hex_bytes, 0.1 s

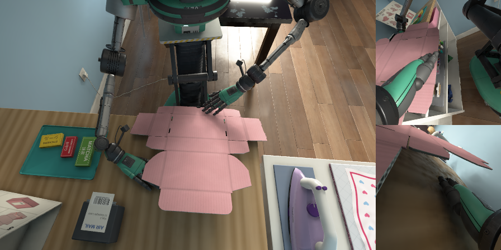R -178 794 203, 31 94 -17, 81 -35 -46, 29, tips 56 104 74, 27 144 96, 4 153 102, -18 145 97, -39 121 88. L 155 790 537, -5 100 -1, 94 5 34, 30, tips 55 -104 75, 27 -144 97, 5 -154 102, -17 -146 97, -39 -120 88. Base. Camera 1551, -2 88 47, 100 2 0

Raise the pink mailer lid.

84A89183C800800800B2B800800800800800800800800800800800800800800800800800800800800800B04800800800800800800800800800800800800800800800800800800
